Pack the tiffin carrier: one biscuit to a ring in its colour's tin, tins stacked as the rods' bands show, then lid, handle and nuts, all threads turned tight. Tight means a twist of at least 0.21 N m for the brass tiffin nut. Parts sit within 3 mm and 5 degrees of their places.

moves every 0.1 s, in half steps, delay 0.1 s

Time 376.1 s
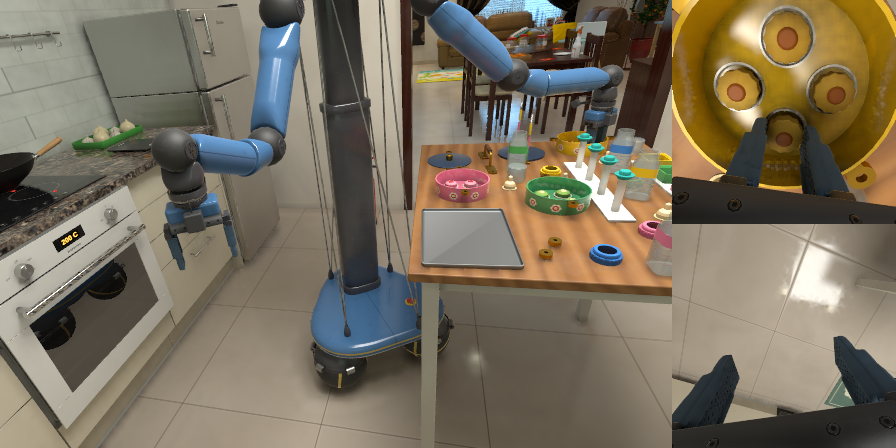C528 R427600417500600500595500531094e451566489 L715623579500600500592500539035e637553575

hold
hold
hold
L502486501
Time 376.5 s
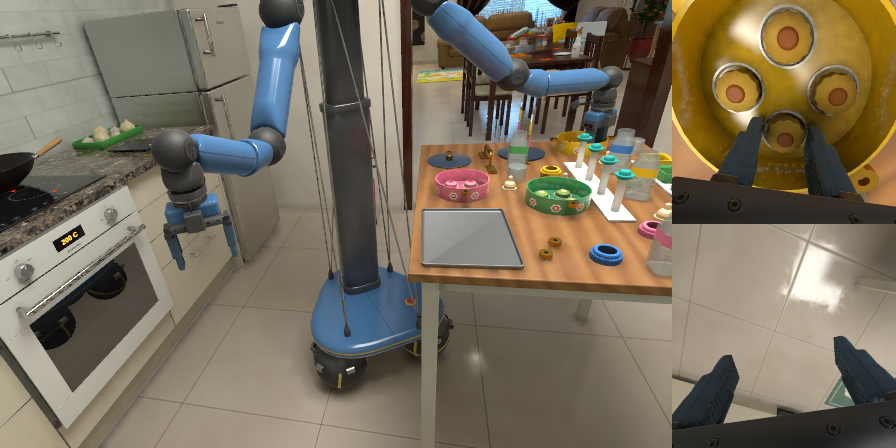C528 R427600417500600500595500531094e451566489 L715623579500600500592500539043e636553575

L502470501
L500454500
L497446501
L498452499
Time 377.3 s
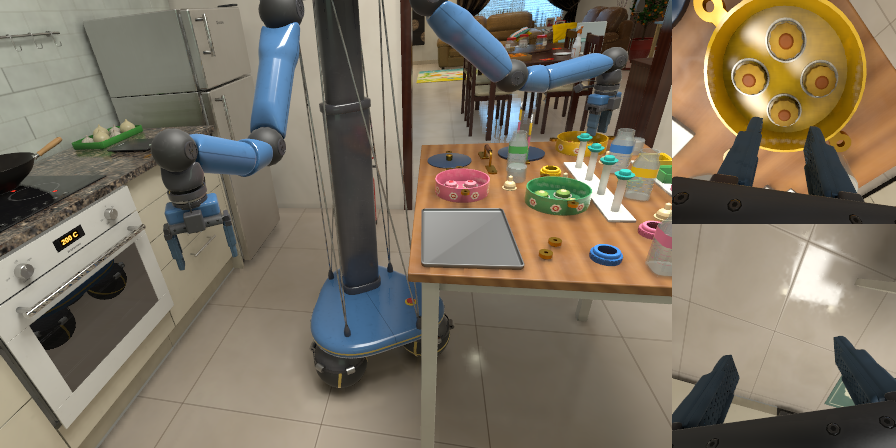C528 R426600417500600500595500531094e451566489 L715609579500600500592500539043e636554575

hold
L500498500
R500490500e500492500 L500490500e500492500
R500476500e500476500 L500476500e500478500
R500460500e500464500 L500462500e500464500
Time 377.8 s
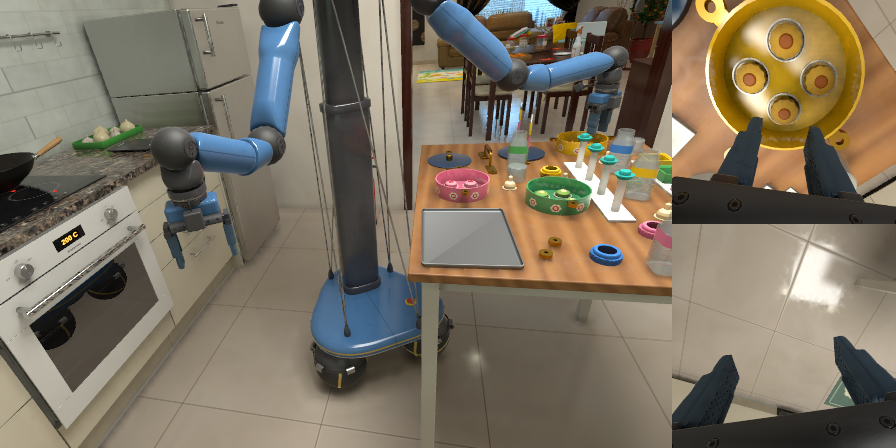C528 R427599417500600500595500531094e451565489 L715608579500600500592500539043e636553575

R499450502e499458497 L499450502e500460500
R499452502e499458497 L499452502e500460500
R500458500e500460500 L500458500e500460500
R500462500e500460500 L500460500e500462500
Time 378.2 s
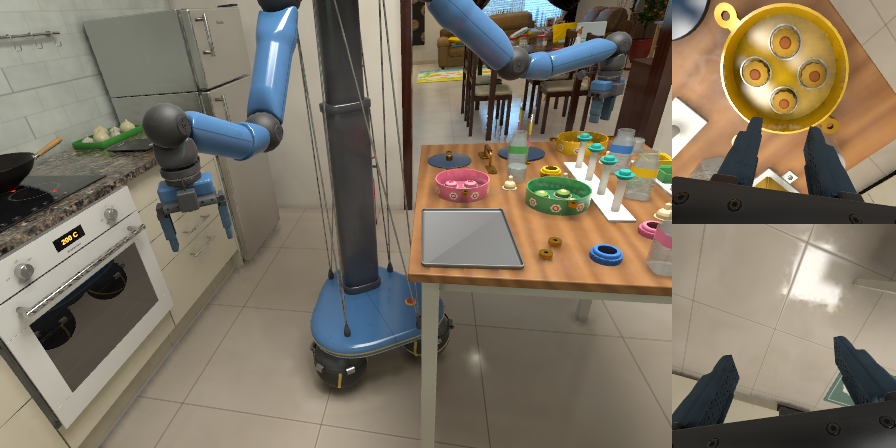C528 R427588417500600500595500531094e451556489 L715598579500600500592500539043e636545575

R500462500e500460500 L500460500e500462500
R500462500e500460500 L500464500e500462500
R500468500e501462503 L500468500e498462499
R500480500e501470503 L500480500e498468499
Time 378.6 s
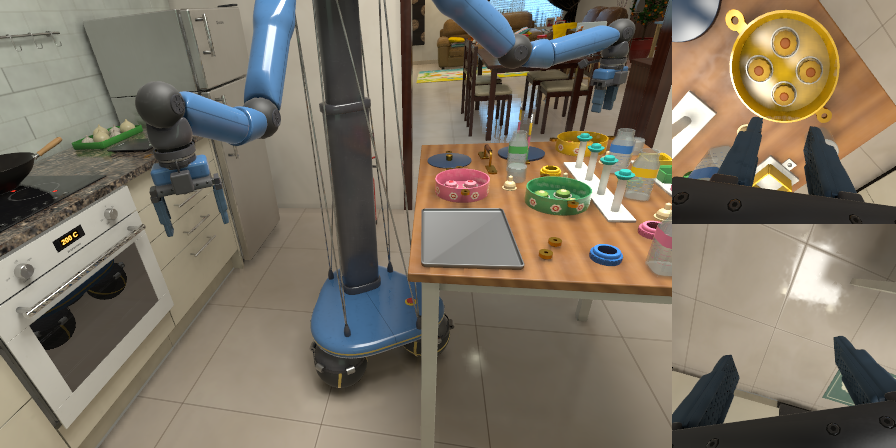C528 R427580417500600500595500531094e451547488 L716589579500600500592500539043e636536575

R499494502
hold
hold
L500498500
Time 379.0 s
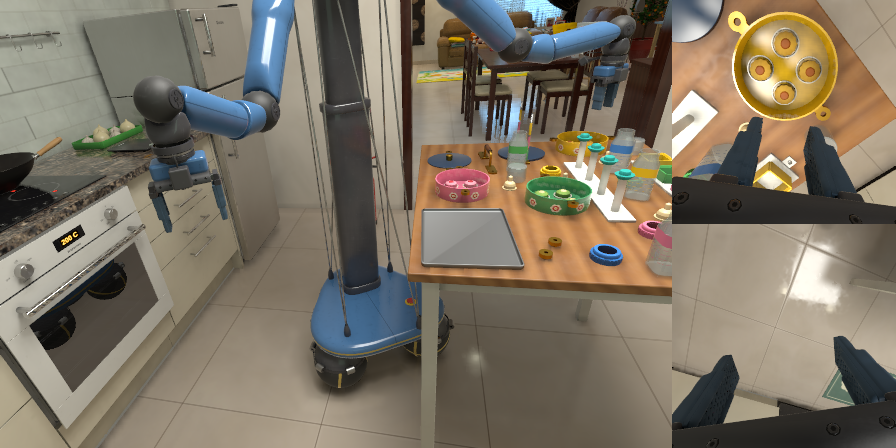C528 R427579417500600500595500531094e451544489 L715588579500600500592500539043e636532575

hold
B498498500
B492491499
B484482498
B477474497
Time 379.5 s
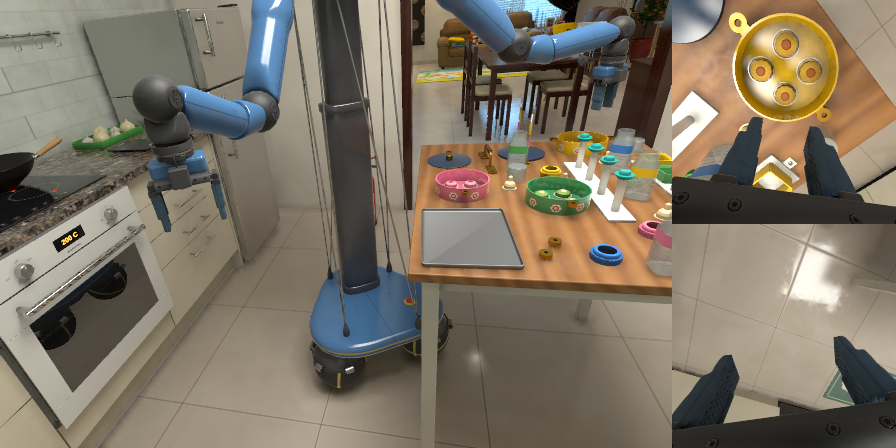C528 R425579417500600500595500531094e449544490 L714588579499600501592500539043e634532576

B472469496
B470467495
B472468496
B476472497
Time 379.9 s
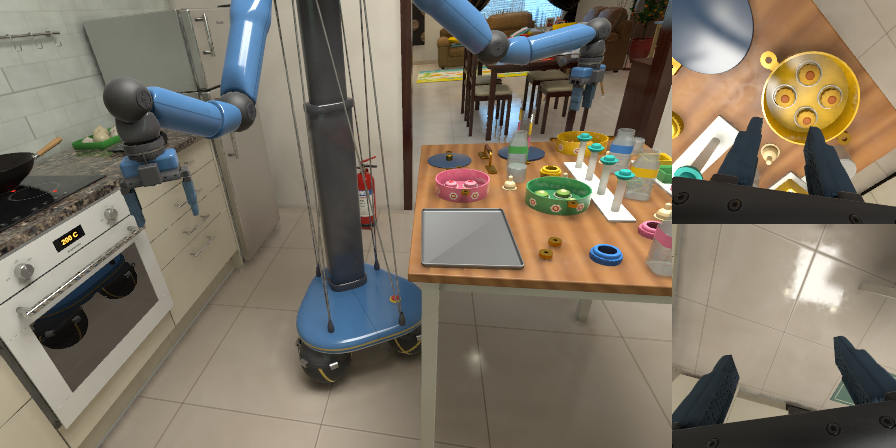C528 R406579426500600500595500530094e432544498 L697587584500600500593500538043e618532582

B482479498
B490489498
hold
hold
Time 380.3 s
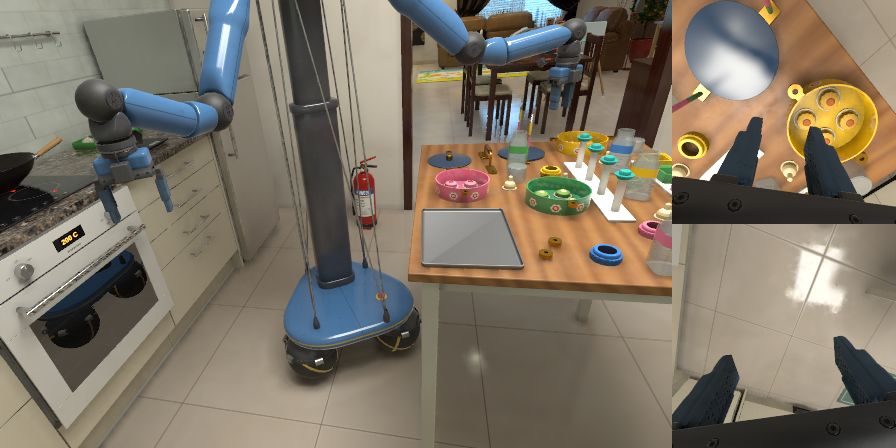C528 R392579432501600500596500529094e419544503 L685587588500600500593500537043e606532586

hold
hold
hold
hold
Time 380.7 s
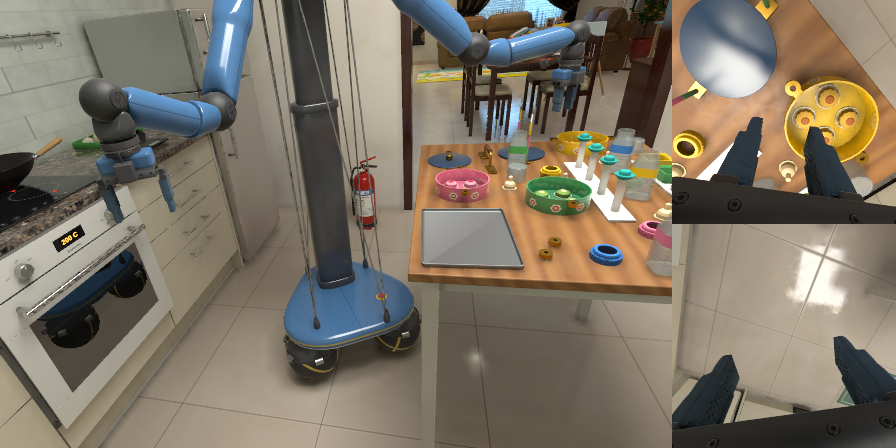C528 R395578431500600500596500529094e420544503 L687588587499600501593500537043e607532585

hold
hold
hold
hold
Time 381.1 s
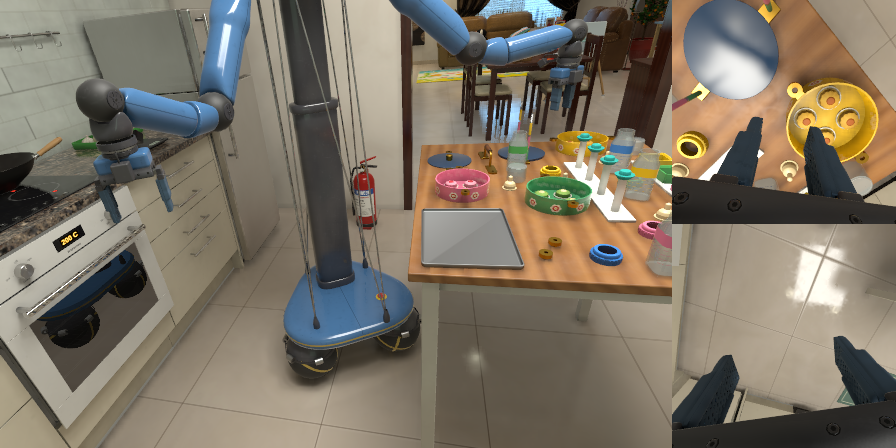C528 R393579432500600500596500529094e420544503 L686587588500600500593500537043e606532586

L492502488500502500484
L479504473500504500500
L465508451500506500500
L453510434500510500500
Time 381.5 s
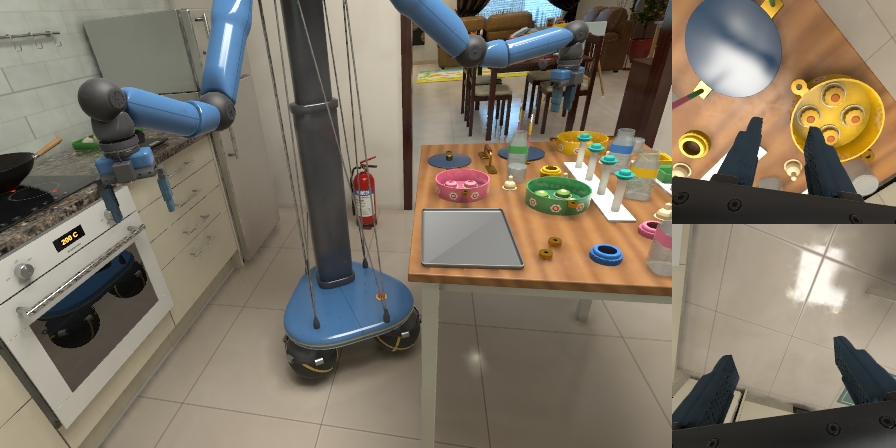C528 R394578432500600500596500529094e420544503 L684588585500600500593500536043e605534584

L447514423500512500500
L447516418499512502500
L447516418499512502500
L445516418500512500500
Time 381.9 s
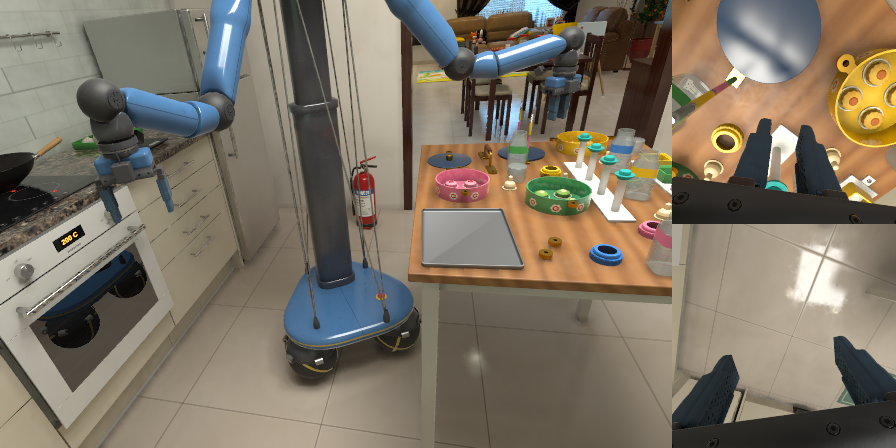C528 R394579432500600500596500529094e420544503 L673591568500600501596500528027e595542578

L445516419500512500500
L443514419499512502500
L444514417499510502500
L445516418499510502500
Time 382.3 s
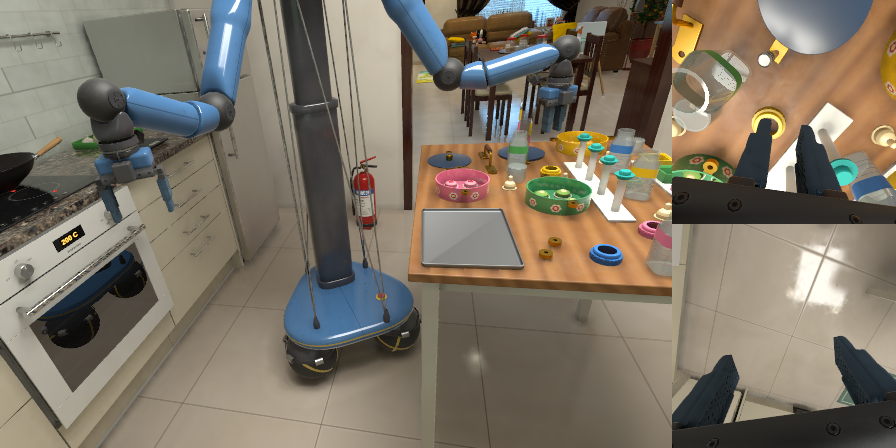C528 R394579432500600500596500529094e420544503 L661595550500600501598500519027e585548571

L445516418498512499500
L447516418498512499500
L445516419499512502500
L445514418499512502500
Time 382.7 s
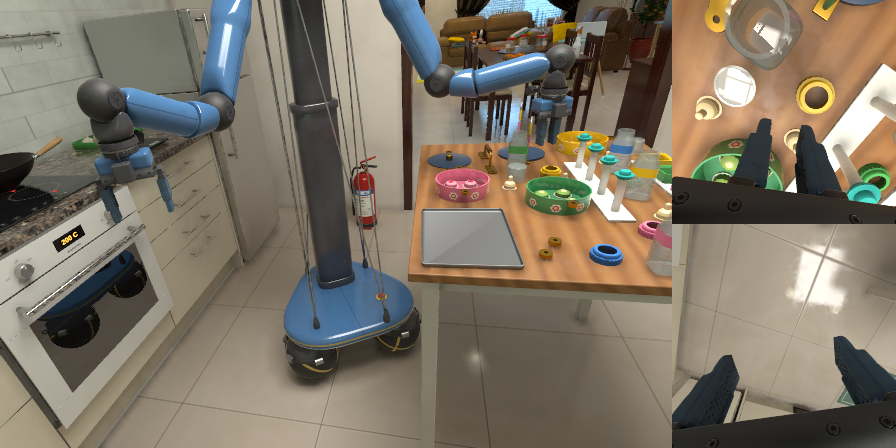C528 R394579432500600500596500529094e420544503 L648598532500600501599500510027e577551566

L445514418500512500500
L445516418500512500500
L445516418499512502500
L446516420497512501500
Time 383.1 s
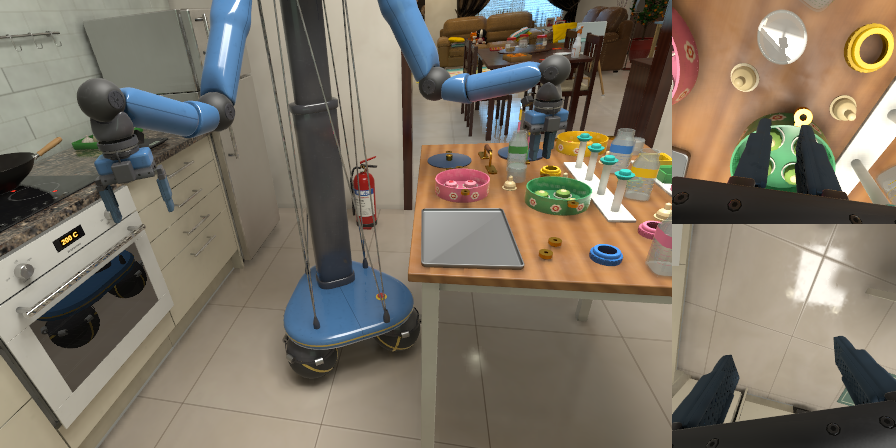C528 R394579432500600500596500529094e420544503 L636602513500600501600500501027e572551560

L450520426498512499500
L457524436500510500500
L472526456
L486526478497502501500
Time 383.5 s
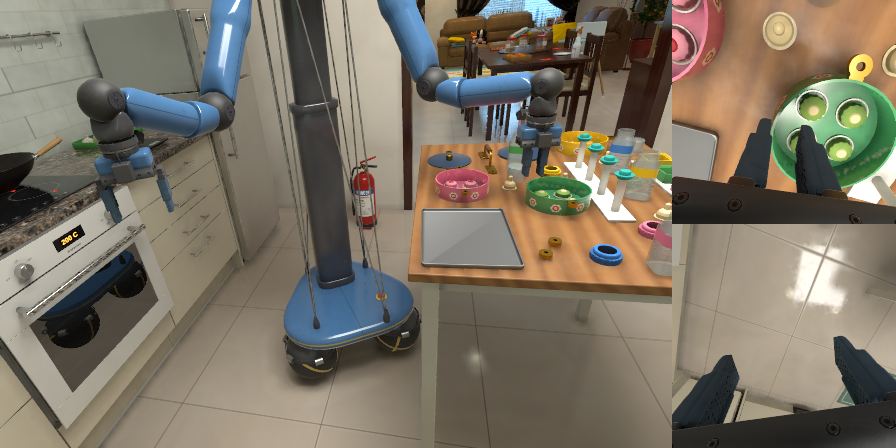C528 R394579432500600500596500529094e420544503 L625607497500600501600500492027e570550554

L496518494
hold
L499500502500500500500
L499498502
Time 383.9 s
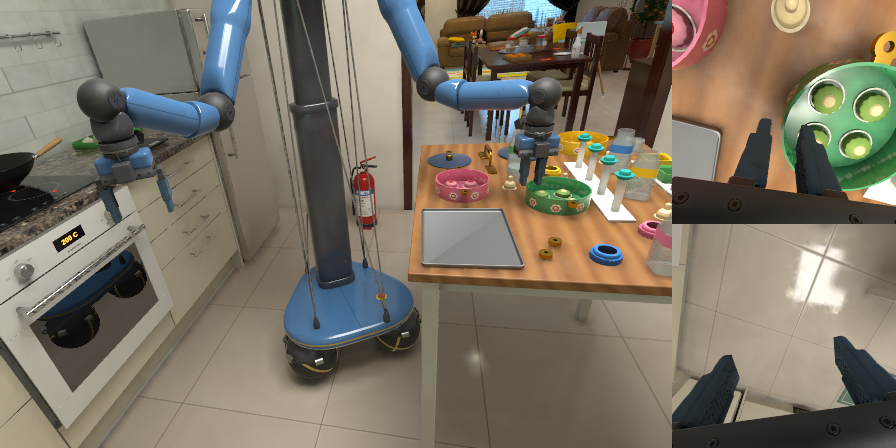C528 R394579432500600500596500529094e420544503 L623610494499600500600501491027e569550553

L500500500
L500512500
L499526502
L499534502
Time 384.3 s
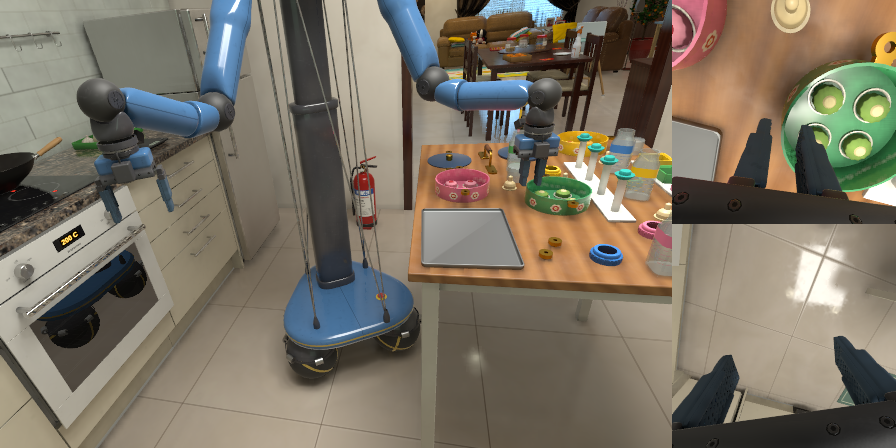C528 R394579432500600500596500529094e420544503 L623612494499600500600501491027e569550553

L499538502
L500532500
L500524500
L500512500
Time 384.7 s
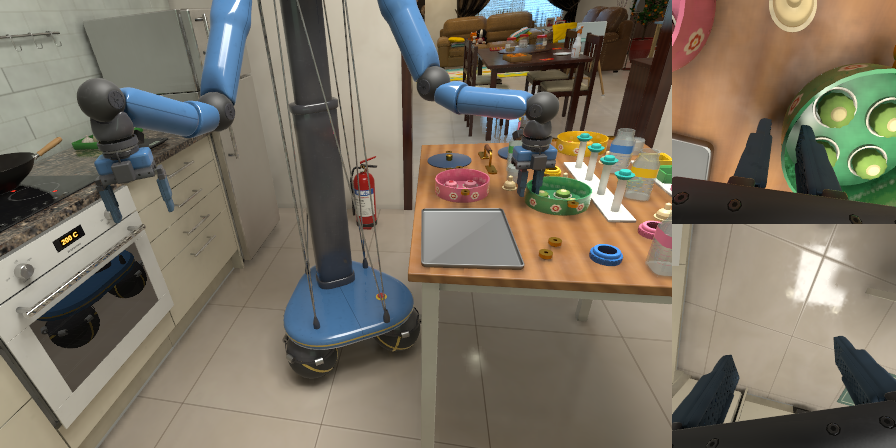C528 R394579432500600500596500529094e420544503 L623619494499600501600501491027e570549552

hold
hold
L500498500498500499474
hold
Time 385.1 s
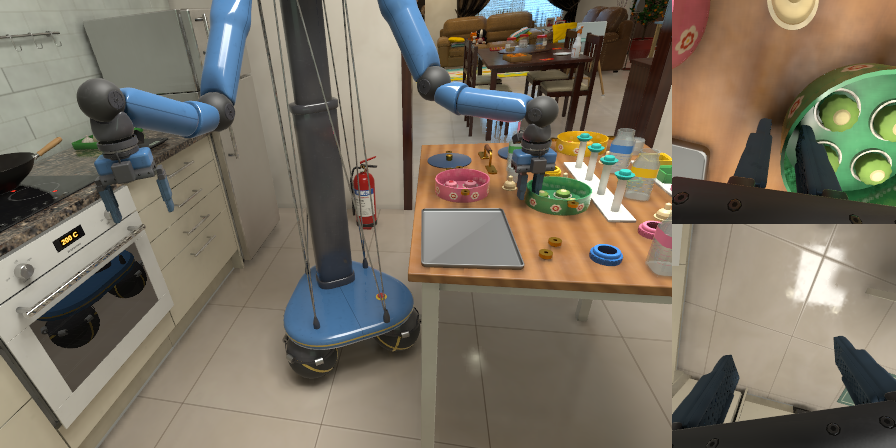C528 R394579432500600500596500529094e420544503 L623621494499600500600501491027e570549552

hold
hold
hold
hold
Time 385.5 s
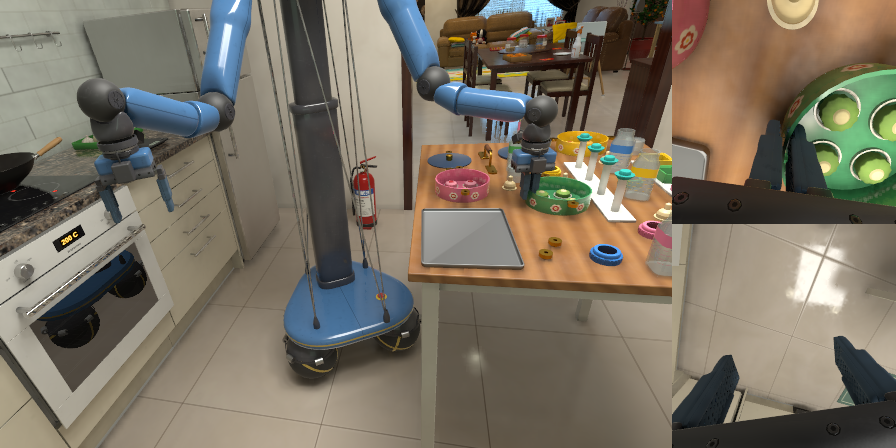C528 R394579432500600500596500529094e420544503 L623621494500600500600500491005e570550552

hold
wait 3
L500482500
L500462500
L503432499501500498500
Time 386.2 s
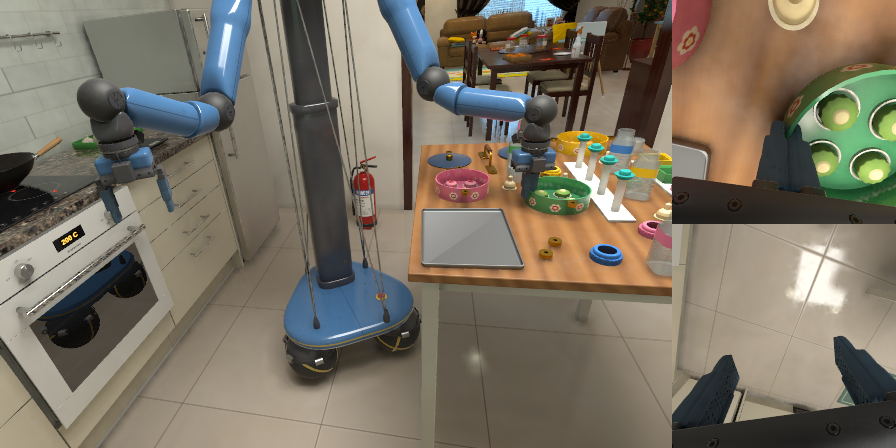C528 R394579432500600500596500529094e420544503 L623620494499600500600501491004e569550553

L501408503
L503394503501498498500
L506394505500494500500
L515398511500486500500
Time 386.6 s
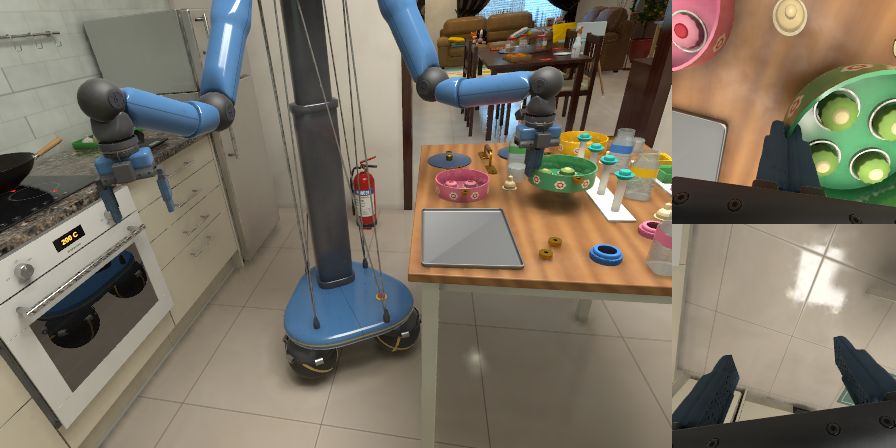C528 R394579431500600500596500529094e420544503 L623601494500600500600500492004e569550553

L523404517499478497500
L530422521493474492500
L534440522486470487500
L534454527486468487500
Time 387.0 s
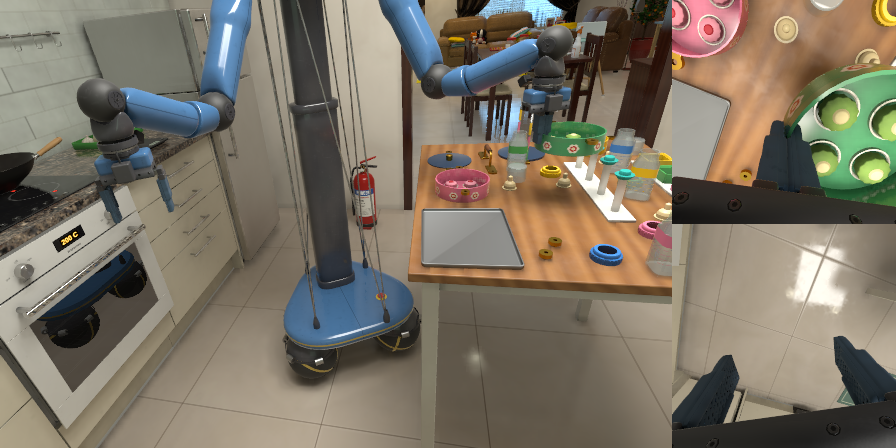C528 R394579431500600500596500529094e420544503 L628582497501600498600499507004e573548552

L535464529492466490500
L537474530494466493500
L538480528494466495500
L537486530495466497500
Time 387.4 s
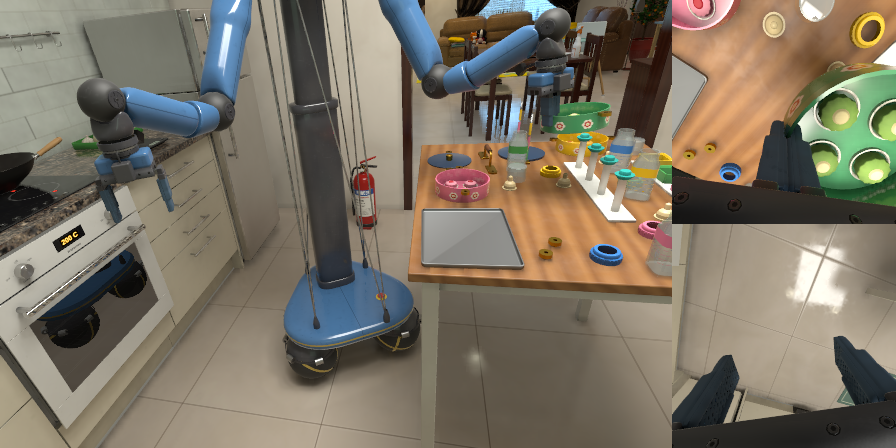C528 R394579432500600500596500529094e420544503 L635574504510599491594493533004e574549556

L537490530496466500500
L534492531497466501500
L531494532500466500500
L531496532500466500500
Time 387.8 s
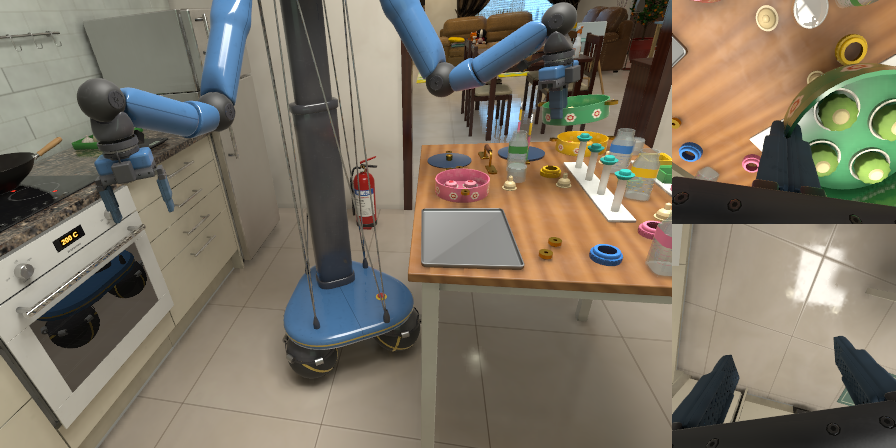C528 R394579431500600500596500529094e420544503 L644572510512599491582496557004e578548558

L532496530499466502500
L531498532499464502500
L531498534499466502500
L530496536499466502500
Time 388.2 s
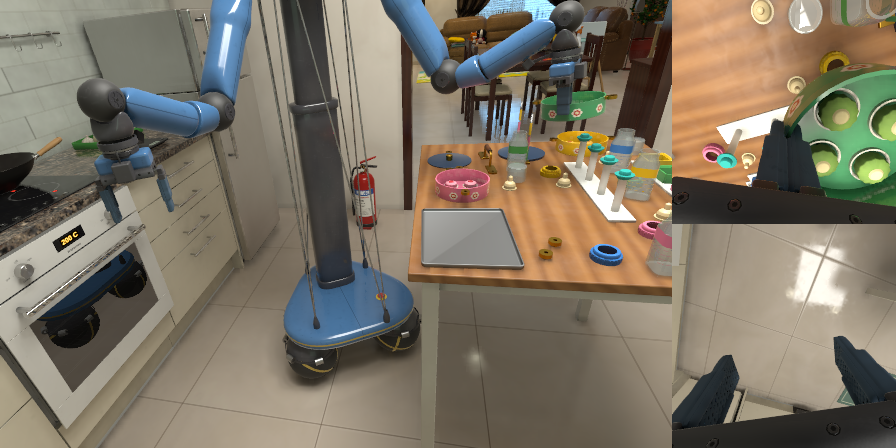C528 R394579432500600500596500529094e420544503 L651572517512599493564498577004e582547559

L528496535499466502500
L525498536499466502500
L524498538501466503500
L523496537501466503500
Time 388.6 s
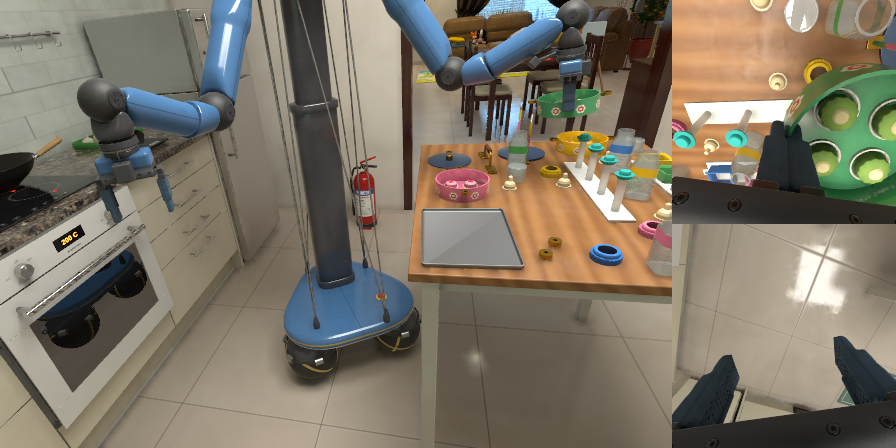C528 R394579432500600500596500529094e420544503 L657572525511599494541501591004e585545561

L524496535499466502500
L523498537499466502500
L520498538499466502500
L519496540500466500500
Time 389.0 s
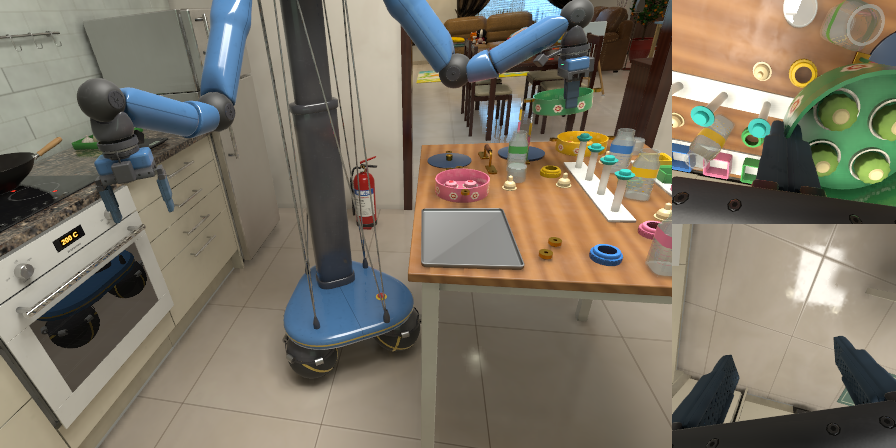C528 R394579432500600500596500529094e420544503 L663572533509599496515503599004e589544564

L519496540502466501500
L517496541501464503500
L516496542499464502500
L516498542499466502500
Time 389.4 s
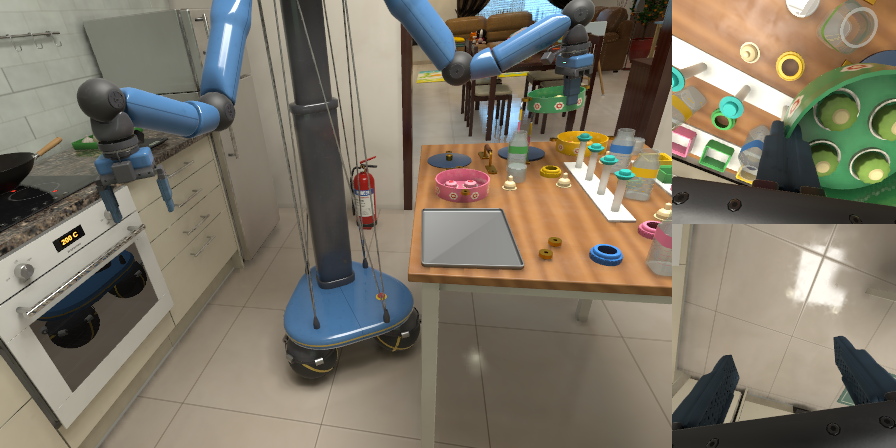C528 R394579432500600500596500529094e420544503 L667572542509600498488503599004e592543567

L514498542499466502500
L511498543500466500500
L510498544500466500500
L510496544499466502500
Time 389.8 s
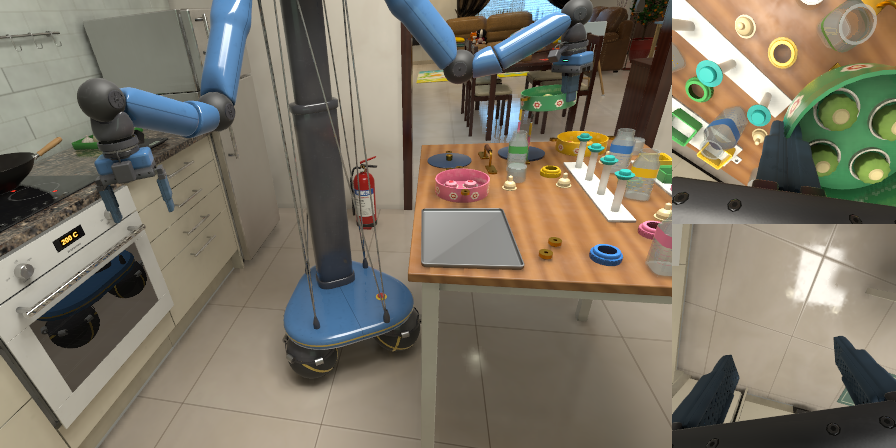C528 R394579432500600500596500529094e420544503 L670572551508600498461505592004e593542570

L510496544501466503500
L510498546501466503500
L510498546500466500500
L510498546499466502500
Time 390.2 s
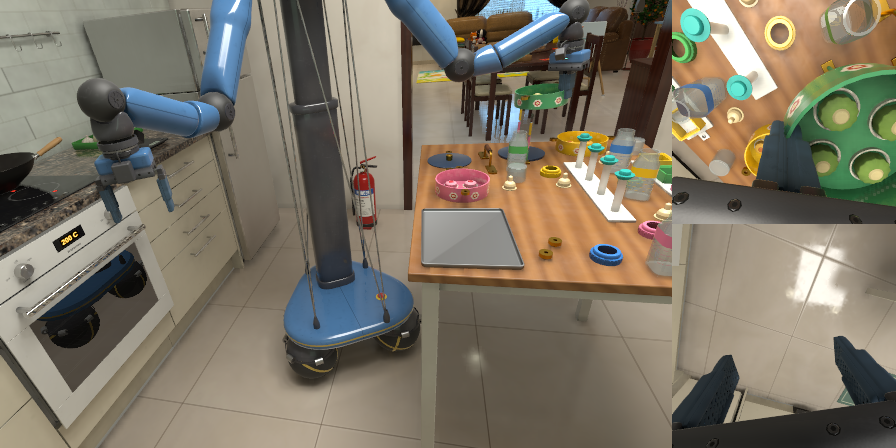C528 R394579432500600500596500529094e420544503 L673572561507600499438505578004e595541574

L508498545501466503500
L508498545501466503500
L508500545500464504500
L508502545499464506500
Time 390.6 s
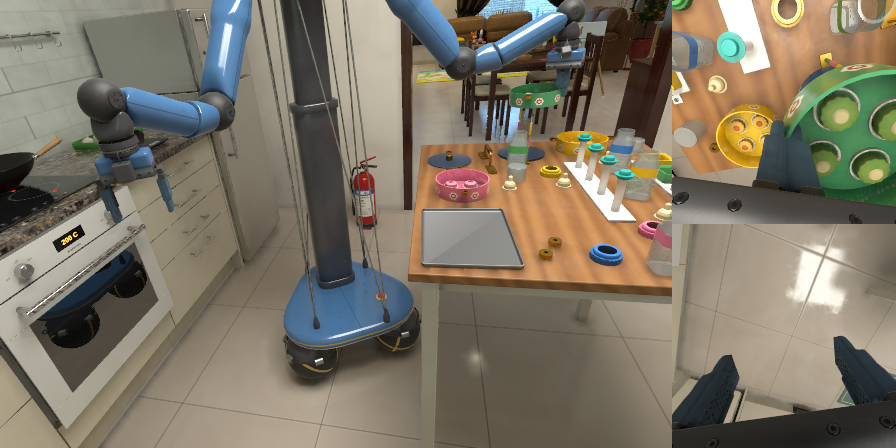C528 R394579432500600500596500529094e420544503 L675572571506600500419505559004e597541578

L506502545501466507500
L507504543501468507500
L506508540501470507500
L504512530500478504500
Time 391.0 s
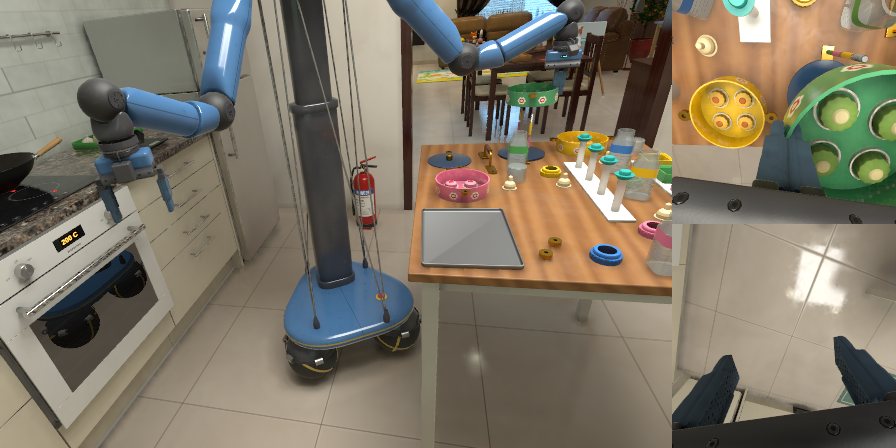C528 R394579432500600500596500529094e420544503 L677573581502600501406501535004e600538582

L502512519501486503500
L500506509501492503500
hold
hold
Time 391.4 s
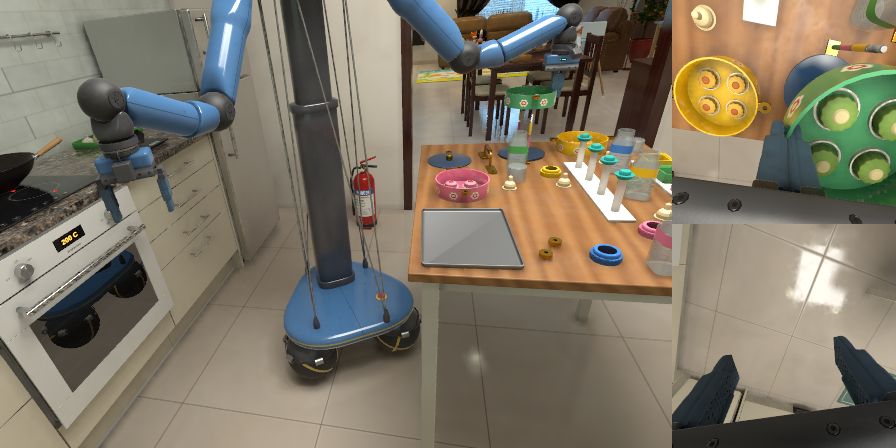C528 R394578432500600500596500529094e420544503 L678576586499600501403499523004e601537584

L498498499
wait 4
L497496501
hold
hold
hold
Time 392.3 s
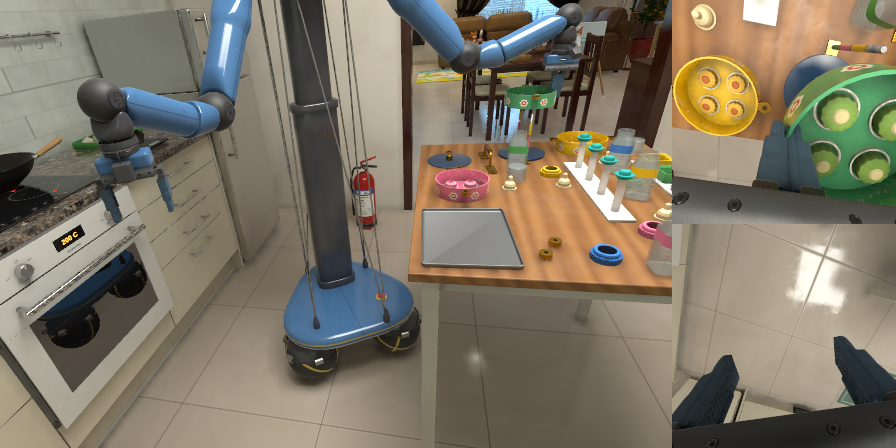C528 R394579432500600500596500529094e420544503 L678576585499600501403499523004e601538584

L497512503
L494528504
L494540504498498499500
L495544502
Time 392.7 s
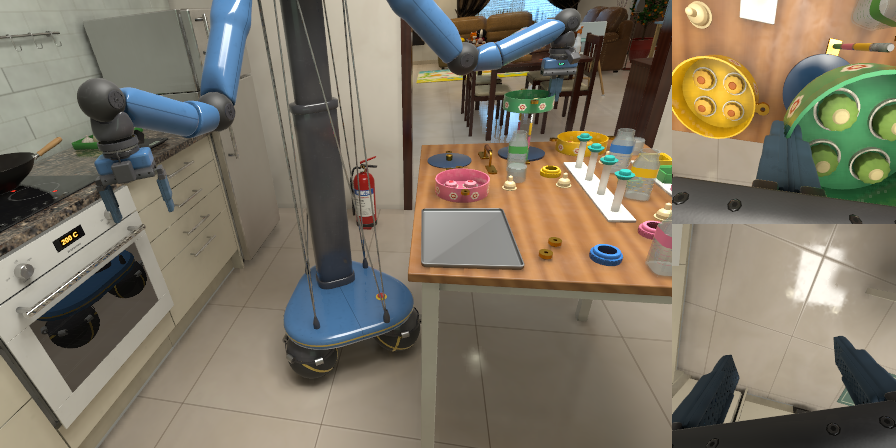C528 R394579432500600500596500529094e420544503 L677580586500600501403500523004e600538585

L496536500499500502500
L498524499
L498520499
L497524501
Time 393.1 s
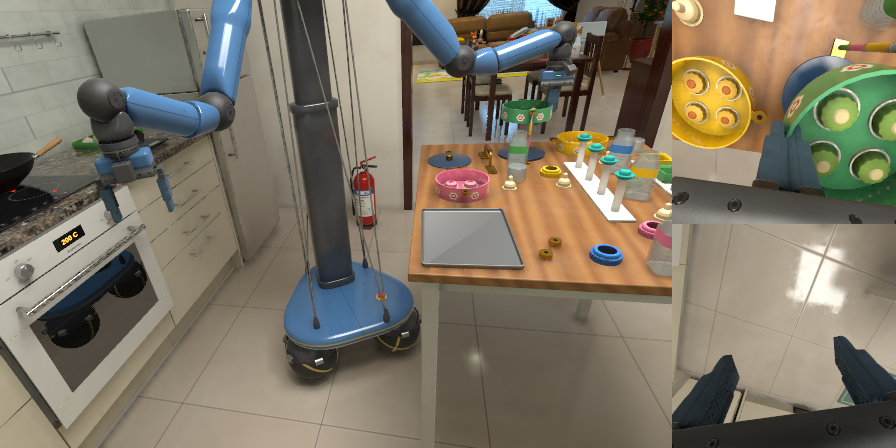C528 R394579432500600500596500529094e420544503 L677588586500600500403500522004e598540585

L499536502
L500550500
L498556499
L498558499
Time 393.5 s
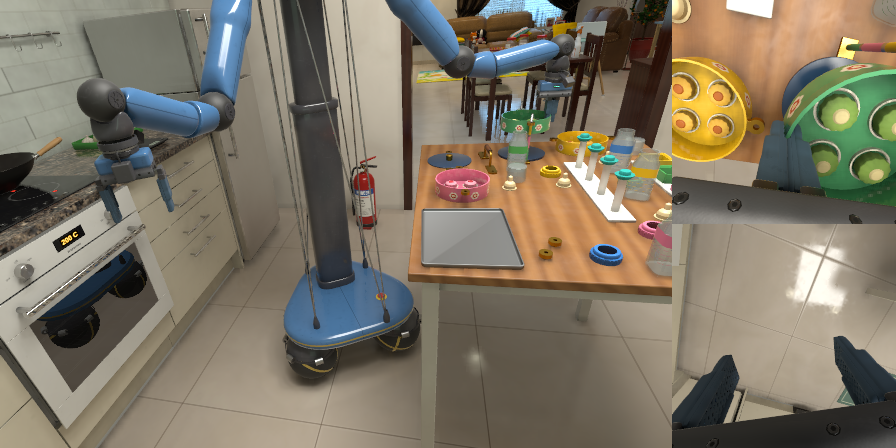C528 R394579432500600500596500529094e420544503 L677598586500600500403500522004e597541585

L499558502
L499556502
L497552501
L498546499
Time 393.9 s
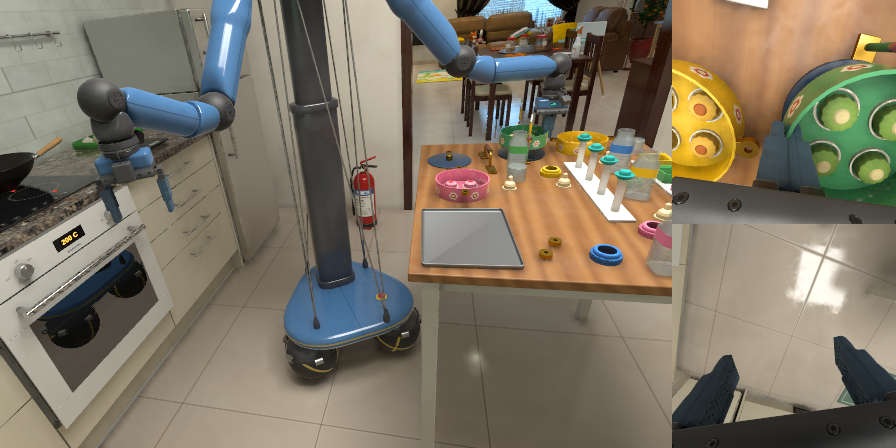C528 R394579432500600500596500529094e420544503 L677612586500600500403500522004e598540585

L500532500
L500520500
L497508501
hold
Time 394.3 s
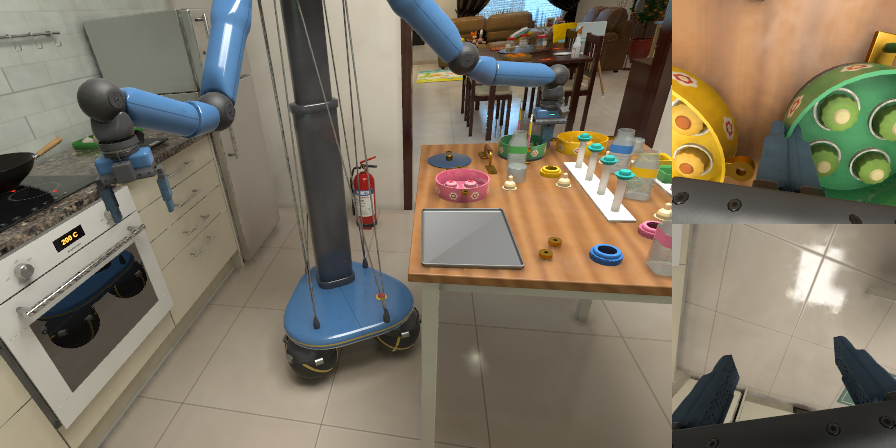C528 R394579432500600500596500529094e420544503 L677619586500600500403500522004e600538585

hold
hold
L500502500500500500518
hold
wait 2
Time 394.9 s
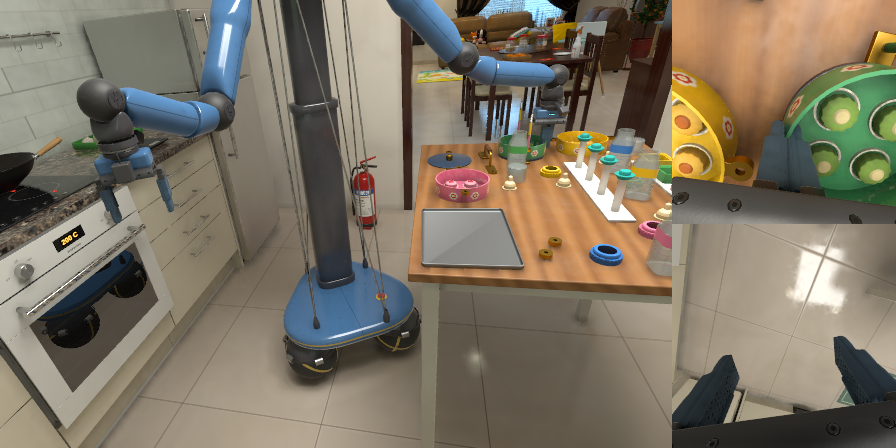C528 R394579432500600500596500529094e420544503 L677619586500600500403500522005e600538585

hold
L500498500
hold
hold
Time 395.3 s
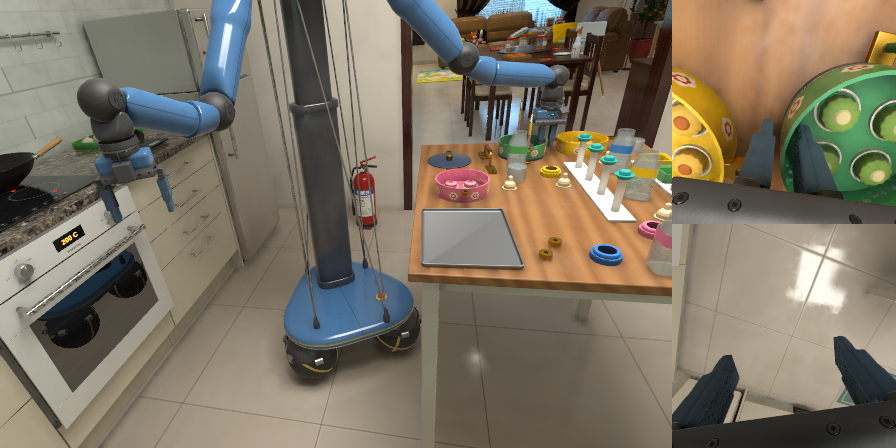C528 R394579432500600500596500529094e420544503 L677619586500600500403500522022e600538585

hold
L500484500
L500466500
L498456495
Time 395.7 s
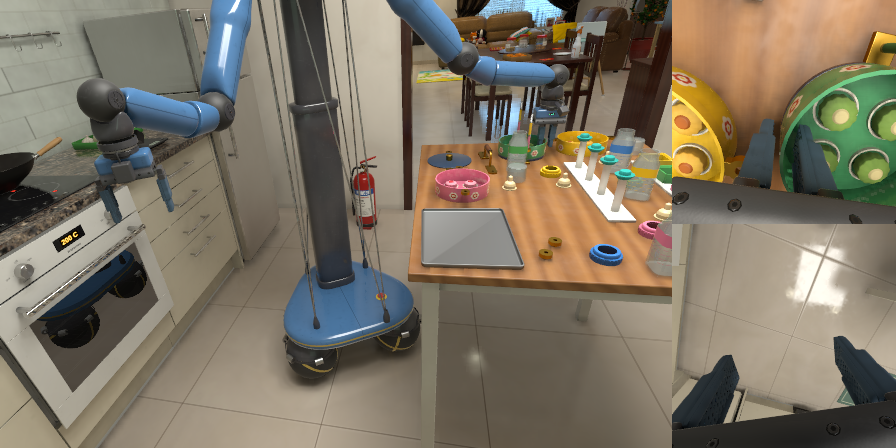C528 R394579432500600500596500529094e420544503 L677618586500600500403500522022e599539585

L495454487500500500504
L491462463
L487476437
L485486414
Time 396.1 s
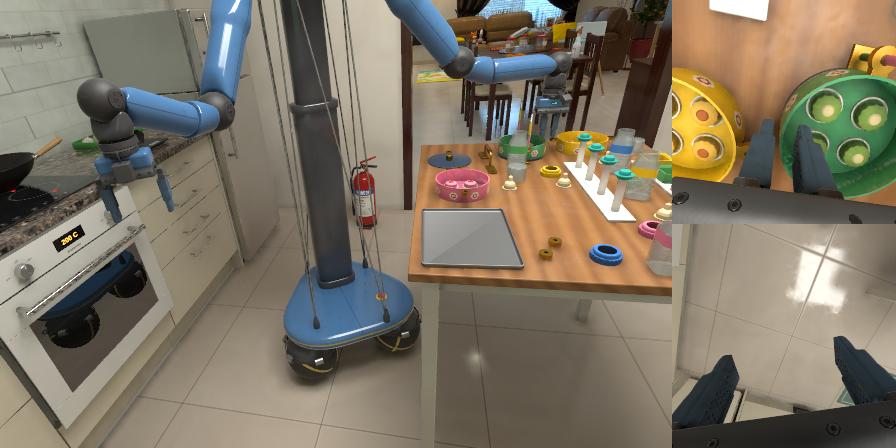C528 R394578432500600500596500529094e420544503 L676608582500600500403500522022e596541583

L481492403500498500500
L478498400
L478498400
L473498402
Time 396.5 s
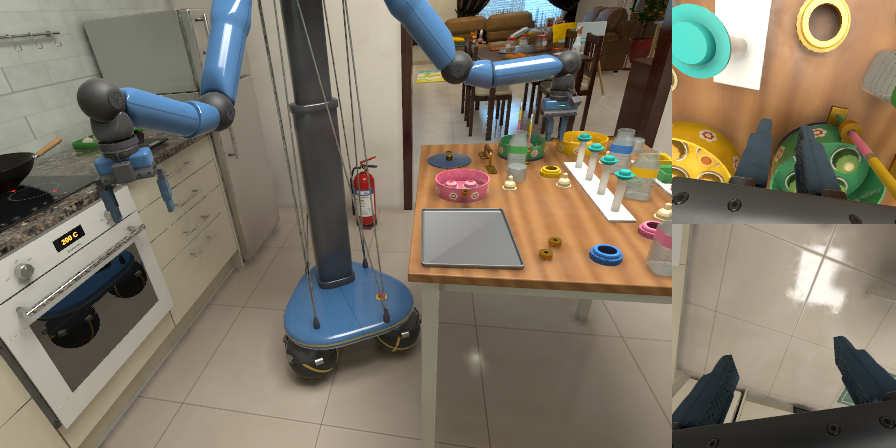C528 R394579431500600500596500529094e420544503 L671606561500600500402500521026e593543575

L466500407499498502500
L454500413
L441500418
L428500427498498499500
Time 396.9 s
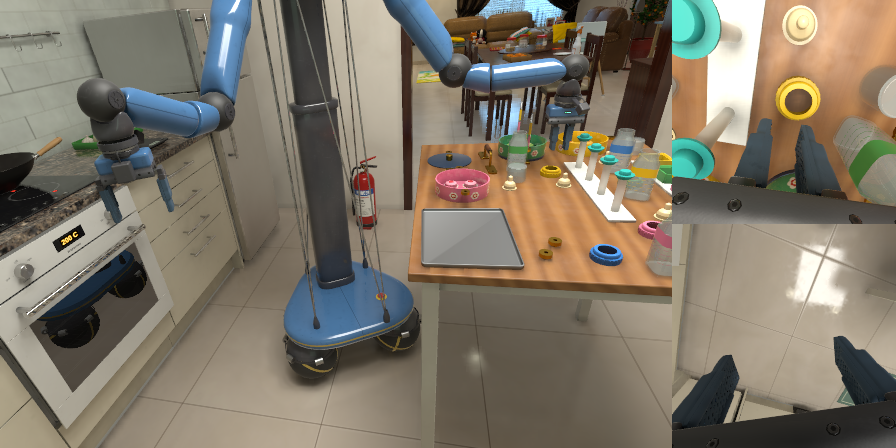C528 R394579432500600500596500529094e420544503 L664606540500600500402500521026e588545567

L419500441
L411500455
L405500467
L401500476499498502500
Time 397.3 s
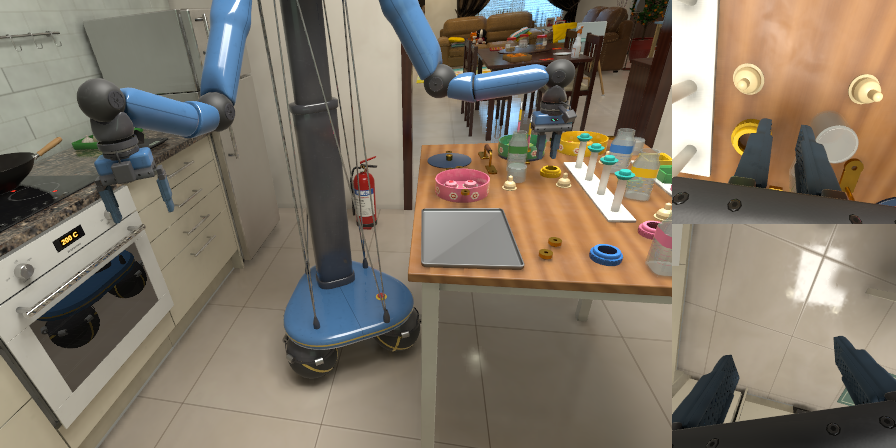C528 R394579431500600500596500529094e420544503 L646606527501600500402501520026e575551565

L400500483
L398502486
L399504489
L408506489
